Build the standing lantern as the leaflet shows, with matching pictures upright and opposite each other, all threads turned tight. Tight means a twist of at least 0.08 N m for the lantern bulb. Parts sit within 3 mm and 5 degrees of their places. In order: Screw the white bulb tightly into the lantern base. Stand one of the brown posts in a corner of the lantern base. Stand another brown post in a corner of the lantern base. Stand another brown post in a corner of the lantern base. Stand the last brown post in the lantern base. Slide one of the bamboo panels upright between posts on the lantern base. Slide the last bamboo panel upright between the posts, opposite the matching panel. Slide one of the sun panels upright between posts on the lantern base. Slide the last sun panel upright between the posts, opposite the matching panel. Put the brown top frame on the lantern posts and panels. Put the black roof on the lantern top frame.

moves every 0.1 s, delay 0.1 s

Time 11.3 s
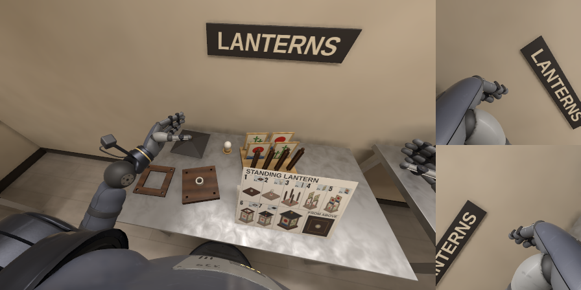C550 R614568300439502579579508560096t515488623i521606624m504606625r487607622l472604602e586625206 L472580338594494534534496406096t515512623i521394624m504394625r487393622l472396602e408622234 E512551

hold
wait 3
Li501500500r500505501
Lm501500500r500528499l501515506
Li502500500m502500500r501560478l505546502
Lr502558452l507563477
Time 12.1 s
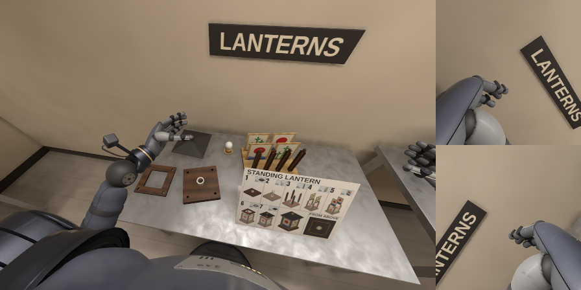C550 R614568299439502580579508560096t515488623i521606624m504606625r487607622l472604602e586625206 L472580338594494534534496406096t515512623i522395624m505394625r486428618l473416609e408622235 E512550

Lr504532448l506546454
Lr502507468l503516460
Ll501501482
Lr500500498l500498495
L501497503500501501500t500494501i500510501m500507500r500500499l501500496
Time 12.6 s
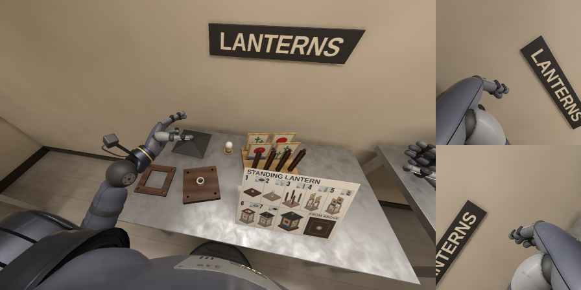C550 R614568299439502580579508560096t515488623i521606624m504606625r487607622l472604602e586625206 L472580338594495534534496406096t515512623i523394624m506394625r490460567l478461563e408622235 E512550

L502490510498503505500t500488501i500515501m500512500
L505486520497504509500t500487501i501513500m500512500
L511488531496506513500t500487500i501511500m500512500
L516494538496507515500t500490500i500505500m500511500
L519501540496507516500t500494500i500504500m500505500
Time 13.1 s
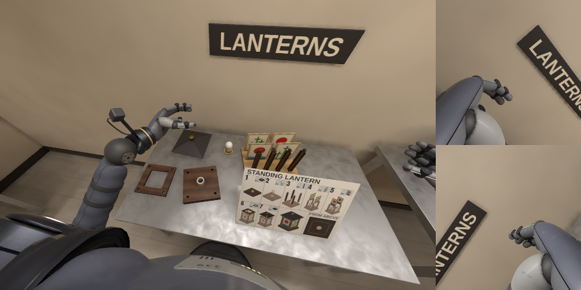C550 R614568299440502580579508560096t515488623i521606624m504606625r487607622l472604602e586625206 L477576350596513525526496403066t515494624i524414625m506412625r490460566l479461560e402619262 E512550

L523507537497507516500t500498500i500501500
L525512533497507517500t500491500i500505500m500503500r500499499l500499499
L527517530497507517500t500498500i500501500m500501500r500499500l500499500
L527521528498508517500m500502500
L527525526499508517500t500503500
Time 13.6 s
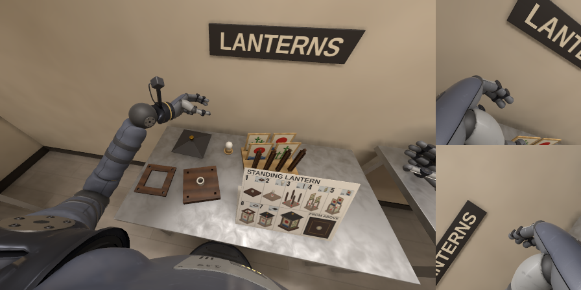C550 R614568299440502580579508560096t515488623i521606624m504606625r487607622l472604602e586625206 L490584368589544510513496401058t515489624i524416625m506415625r490459566l479460560e405609289 E512550

L527527524499507516500l500501500
L527529522499507516500r500501500
L525531520500508517500
L523532519501508517500
L521534518501507517500
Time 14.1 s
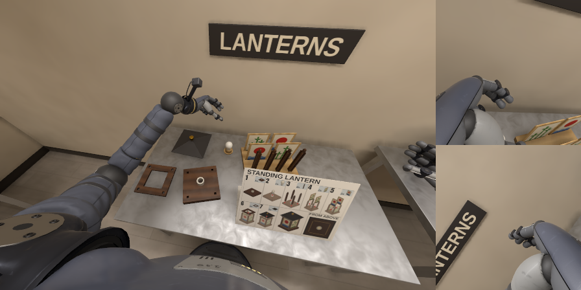C550 R614568299440502580579508560096t515488623i521606624m504606625r487607622l472604602e586625206 L503601380572569497499497400059t515490624i524416625m506416625r490460566l479461560e417603304 E512550

L519535518501507516500
L518536517502507516500
L516537516503507516500
L514538514503507516500
L512539513503507516500
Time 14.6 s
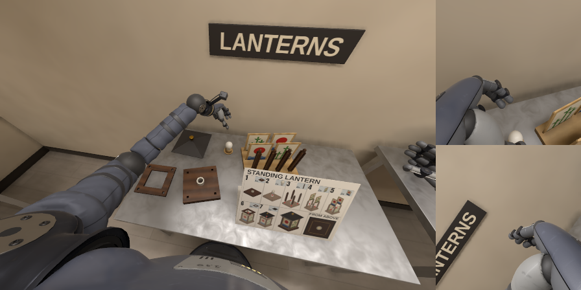C550 R614568299440502580579508560096t515488623i521606624m504606625r487607622l472604602e586625206 L512622389547588491485498401059t515490624i524416625m506416625r490460566l479461560e430599312 E512550

L510540512504507516500
L508541511505507516500
L507542509505507516500
L506542506505507516500
L505541504506507515500
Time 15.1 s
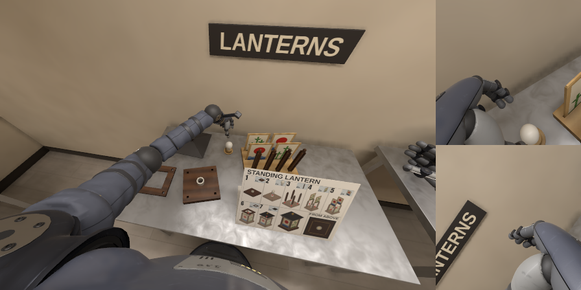C550 R614568299440502580579508560096t515488623i521606624m504606625r487607622l472604602e586625206 L515646394517598494472499404059t515490624i524416625m506416625r490460566l479461560e444598315 E512550

L504536503506506513500
L502528501504505510500
L501519500503503507500
hold
hold
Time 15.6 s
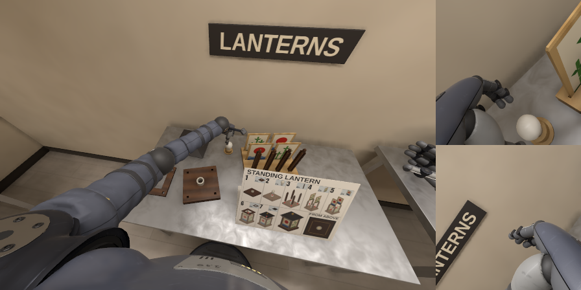C550 R614568299440502580579508560096t515488623i521606624m504606625r487607622l472604602e586625206 L515659395500600500465500406059t515490624i524416625m506416625r490460566l479461560e452598315 E512550

L500500500
hold
hold
L500508500
L500517499
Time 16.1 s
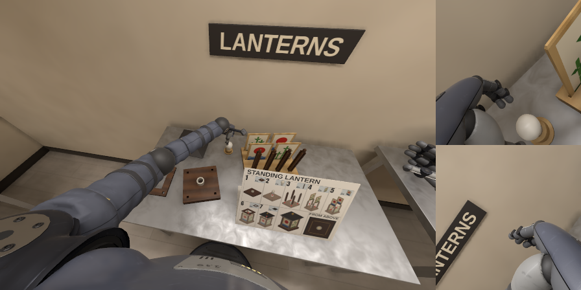C550 R614568299439502580579508560096t515488623i521606624m504606625r487607622l472604602e586625206 L516661396500600500465500406059t515490624i524416625m506416625r490460566l479461560e453598314 E512550

L499522499
L499522500
L500521500
L501518500
L500510500
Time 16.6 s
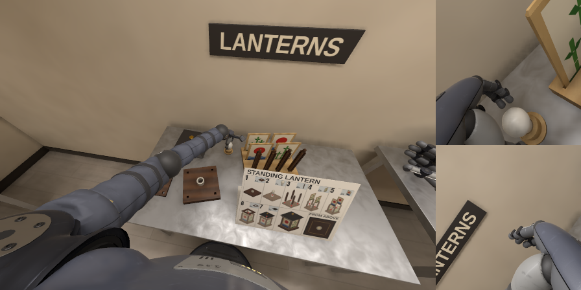C550 R614568299440502580579508560096t515488623i521606624m504606625r487607622l472604602e586625206 L516672395500600500465500406059t515490624i524416625m506416625r490460566l479461560e459599313 E512550

hold
L499500500
hold
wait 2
Lt500495500i500505500m501505500
hold
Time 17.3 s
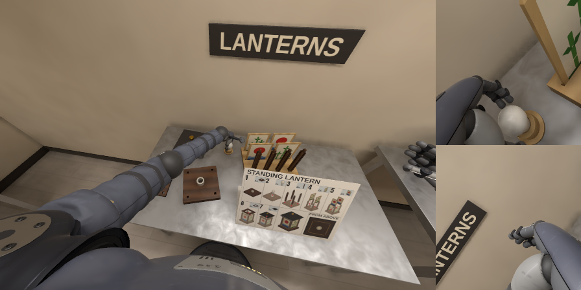C550 R614568299439502580579508560096t515488623i521606624m504606625r487607622l472604602e586625206 L515673395500600500465500406059t515490624i524416625m506416625r490460566l479461560e459599312 E512550

Lt500495500i500505500m500505500
Lt500496500i500505500m500505500
Lt500496500i500505500m500505500
Lt500496500i500505500m500505500
Lt500496500i500505500m500505500
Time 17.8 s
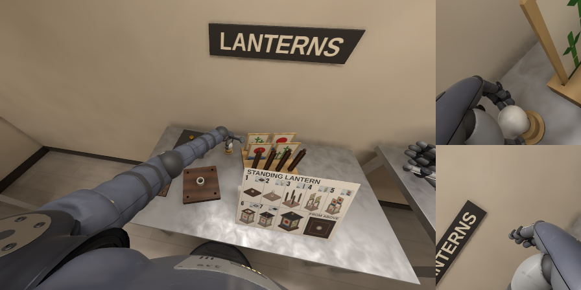C550 R614568299439502580579508560096t515488623i521606624m504606625r487607622l472604602e586625206 L515673395500600500465500406043t515483624i524425625m506425625r490460566l479461560e459599313 E512550

Lt500496500i500505500m500505500
Lt500501500i500499500m500505500
Lt500496499i499502499m500501499
Lt501489498i499504499m500503498r500499498l500499498
Lt501485497i499506499m500504498r500500497l501500497
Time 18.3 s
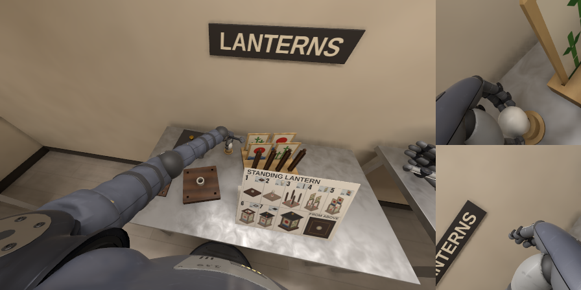C550 R614568299439502580579508560096t515488623i521606624m504606625r487607622l472604602e586625206 L515673395500600500465500406039t515482624i523427625m506428625r490460566l479461559e459599313 E512550

L500494500t501489499l501499497
L500484500t500490499r500500497l501499497e488498504
L500478500r500500497e485497505
L500477500t500489498r500500497l500500498e487497504
L500483500t501489498m500505499r500500497l500500498
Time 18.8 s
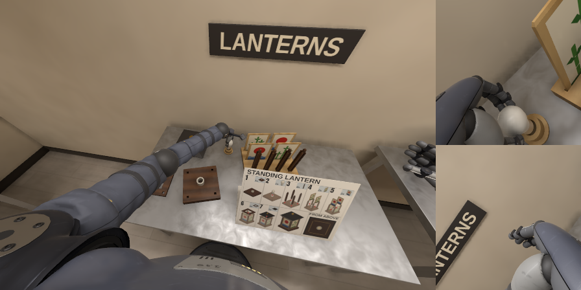C550 R614568299439502580579508560096t515488623i521606624m504606625r487607622l472604602e586625206 L516665395500600500465500406038t515481624i523427625m507428625r491460561l479460555e454599314 E512550

L500492500i500506499l500500498
Lt501489498r499499497l500499498
Lt501488498l500499498
Li499507499m499506498
L497498495500499500500r500499499l500499499
L492493488500496500500t501487498
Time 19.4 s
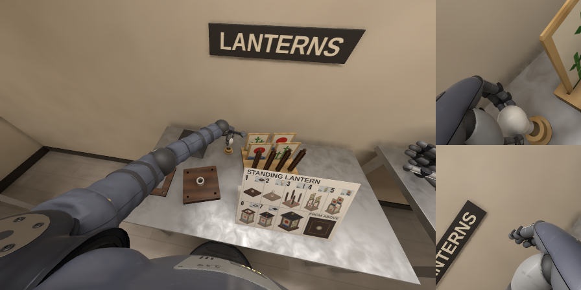C550 R614568299439502580579508560096t515488623i521606624m504606625r487607622l472604602e586624206 L515663395500600500465500406038t515480624i524427625m506428625r490459557l478459552e452599314 E512550

L485489478500491500500r500498499
L479487469500488500500t501486498i499508499
L475488463500486500500t501486497m500506498
L473489461500485500500
L473491460499484500500e468512482
